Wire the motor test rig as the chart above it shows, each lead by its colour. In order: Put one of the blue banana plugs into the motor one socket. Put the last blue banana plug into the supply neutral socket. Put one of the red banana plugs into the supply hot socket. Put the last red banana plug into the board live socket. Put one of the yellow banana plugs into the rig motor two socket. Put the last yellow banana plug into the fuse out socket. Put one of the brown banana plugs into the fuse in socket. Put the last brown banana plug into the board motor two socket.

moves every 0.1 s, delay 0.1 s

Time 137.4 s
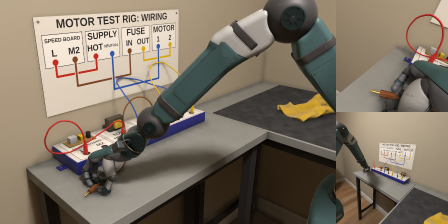C520 R455619417474592470423499564007t518531606i518563608m506544574e557515404

Ri501495500
Rt499502500i500495500
Ri500495500
Rt499498500i500500501
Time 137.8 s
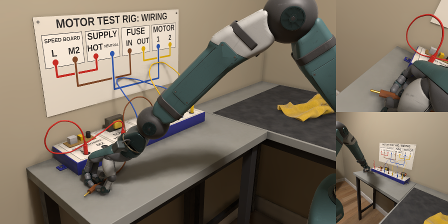C520 R455620417474592470423499564003t518533606i518558607m506544574e557515404

Rt500502499i501497499m500500499
Rt500507497i501494497m500500497
Rt501511495i502491495
Rm500500497
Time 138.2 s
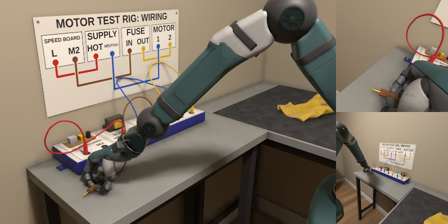C520 R455620417474592470423499564001t519534605i519556606m507544572e557515404

Rt500511496i502490496m500500497
Rm500500497
Rm500500497
hold
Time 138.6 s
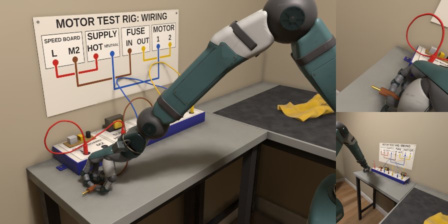C520 R455620417474592469423500564000t519535605i521556607m507544569e557515404

Rt500510495i499490495m500500497
hold
hold
R500499500i502491495m500500497
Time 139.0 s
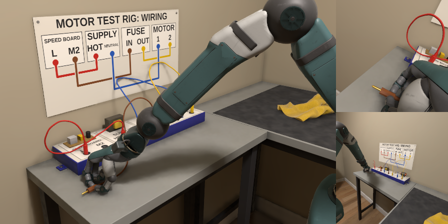C520 R455620417474592470423499564000t519535605i519556607m507544566e557515404

R500493500500500500500
R500484500502498504500t501509496i502492496m500501498
R501477499505496508500t500505498i500495498m500501499
R502476499510493512500t500504498i500497498m500501499
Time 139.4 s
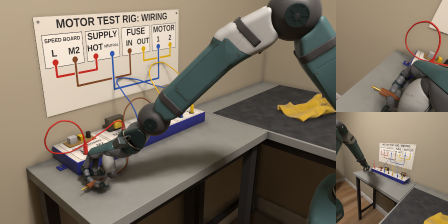C520 R455614417470591472421493561001t519535606i520556607m507544563e561512403

R502478499514491515500i500496498
R502479499517490515500
R502478499519490514500
R502477500520490513500
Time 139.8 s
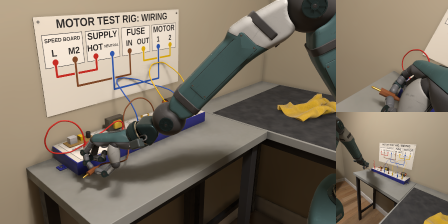C520 R455603417452587491418459541001t519535606i519557607m507545563e567509401

R501477500521491511500
R501475501522492510500
R501475502523492508500
R501475504524493506500
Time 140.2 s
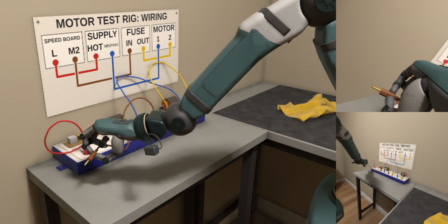C520 R455592419440579513422439513001t519535606i519557607m507545562e571506400

R500475506525494505500
R500475508525495504500
R500476510525496502500
R500477514526497501500
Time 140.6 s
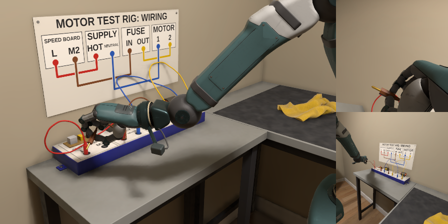C520 R455582423435568534425436487001t519535606i519557607m507545562e576504399

R500479517526498500500
R500482520526499498500t500505498i501495498
R500484522526500497500t500504498i500496498
R500488524525501496500
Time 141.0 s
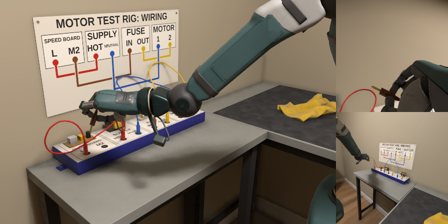C520 R455573432436552557424448462001t519535606i519557607m507545562e578503400

R499492527525501494500
R499497528525502493500i501496498
R499502530524502493500
R499513534520503493500
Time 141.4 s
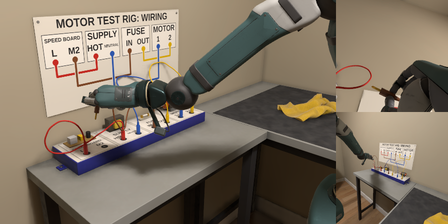C520 R455570444441533574419472448001t519535606i519557607m507545562e577504402

R498526537516504494500
R496539530509504497500
R496548519503503499500
R497545510
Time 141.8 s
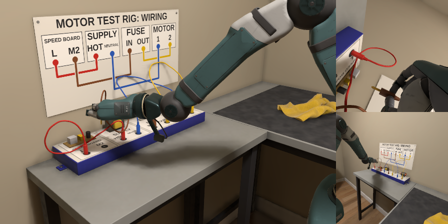C520 R453588457447525581415485449001t519535606i519557607m507545562e565511409

R498534505
R499518502
R500506500
hold
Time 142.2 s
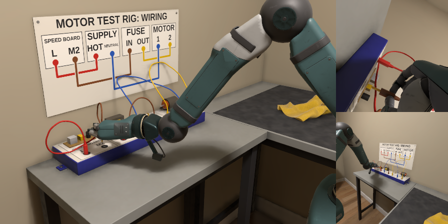C520 R453595458447525581415485449001t519535606i519557607m507545562e559515411

hold
R500501500498500496500
R500503500496500493500
R500503500495501492500
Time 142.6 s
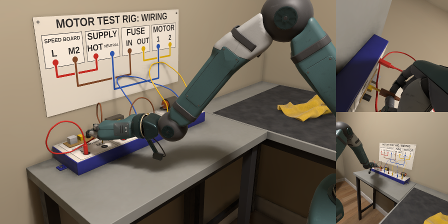C520 R453596458449529581414488450001t519535606i519557607m507545562e560514411

R500504501495501492500
R500504500496500494500
R500504500
R500505500500500500500
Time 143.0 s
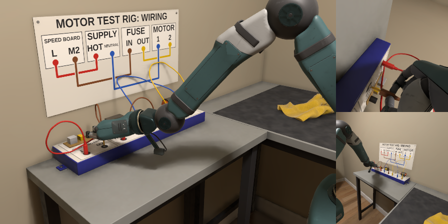C520 R453598458452538579413492451001t519535606i519557607m507545562e561514410

R500505500
R500503500
hold
hold
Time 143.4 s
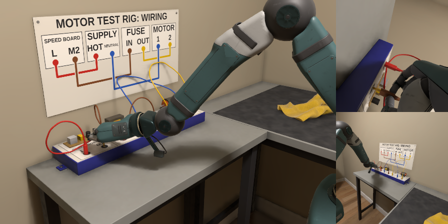C520 R453600458452537579413492451001t519535606i519557607m507545562e560514411

hold
R500501500t501505497i501495497
R500502500i501494497
R500504500t501507497i501493497
R501505500
R500506500t501508497
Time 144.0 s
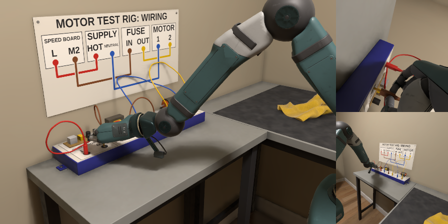C520 R453600458452537579413492451001t518535606i519557607m507545562e559515411

R500506500t501509496i501491496
Rt502511495i502490495
Rt502512494i503488494
Rt502514493i503487493
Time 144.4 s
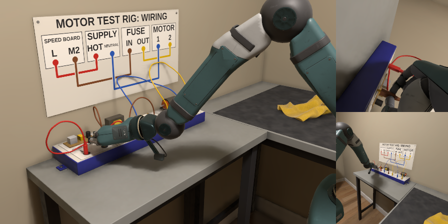C520 R453602458452537579413492451001t518535606i519556607m507545562e559515411

Rt502515492i503486492
hold
hold
R500502500t503518489i504484489
R500503500t503519489
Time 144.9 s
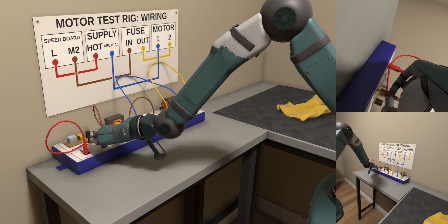C520 R453602458452537579413492451000t518535606i519556607m507545562e559515411

R500506500t503520488i504483489
R500508500
R501510500
R502512500
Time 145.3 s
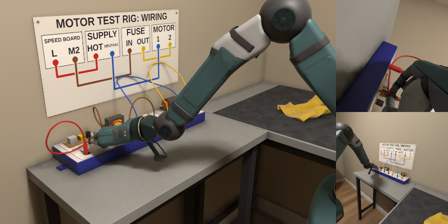C520 R453603458451537579413492451000t517535606i519556608m507545562e558516411

R501512500
R499511501
hold
R499507501
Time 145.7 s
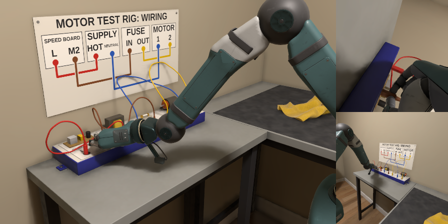C520 R453604458452537579413492451000t517536606i519556608m507545562e557517412

R499505501t503519488i504481487
R500503500
R500502500
hold
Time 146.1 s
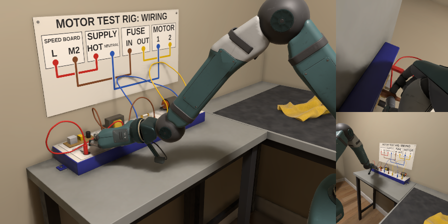C520 R453604458452537579413492451000t517536606i519556608m507545562e558516412

hold
R500501500t502510495i502490495
Rt499500500i500499500
Rt500498500i500502500
Rt500496501i499504500
R501500498t500496499i499504499
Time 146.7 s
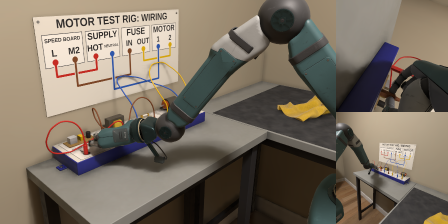C520 R453604457452538579413492451003t517533607i519558608m507545562e558516412

R503497495500499500500i499503500
R506493491t500500499i499503500m500499503
R508491489499499500500t500498500i499505500m500499506
R506492489495500502500
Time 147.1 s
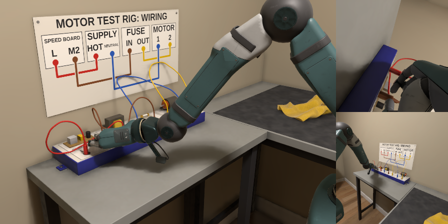C520 R455602455451538578414492450007t517531606i518562608m507544564e560514410

R504493490490502504500m500500506
R504492490486503505500m500500506
R506491489484503505500m500500505
R508489488484504506500
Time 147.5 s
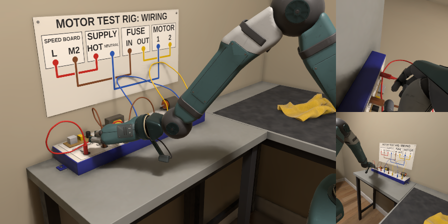C520 R457599450450547573413479455011t517529606i517565608m507544572e565511407

R509487488483504506500m500500502
R511485488483504506500
R514483488484504505500
R517481487484504505500
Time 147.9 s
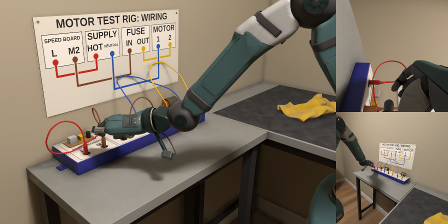C520 R462593444449560562414461467011t517529606i517566608m507543574e573506404

R519479486484504506500t500494501i500506500
R523475486483504506500t499491501i499509500
R526472486483504505500t499492500
R530469486485504504500
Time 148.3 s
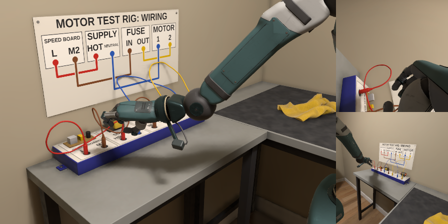C520 R471584438447569549416448484020t517522607i517572608m507544574e588500399

R530469487486504504500
R525474490489503503500t500499500
R518482493493502502500
R510490497
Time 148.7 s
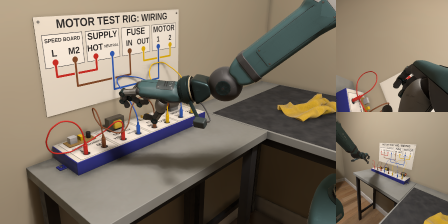C520 R482572432445574538419441498025t516519606i516574608m507544574e605498394

hold
hold
R499501500
hold
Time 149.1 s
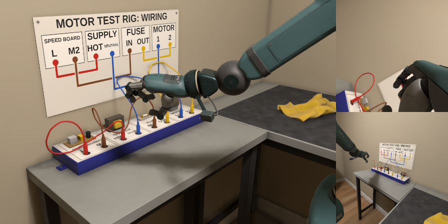C520 R484570431445575537419441499025t516519606i516575608m507544574e607498393

hold
hold
hold
hold
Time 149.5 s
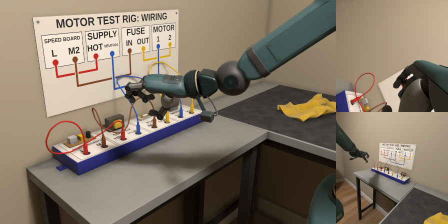C520 R484570431445575537419441499025t516519606i516574608m507544574e607498393

hold
hold
hold
hold
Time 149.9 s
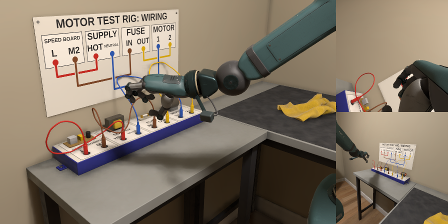C520 R484570431445575537419441499025t516519606i516575608m507544574e607498393

done
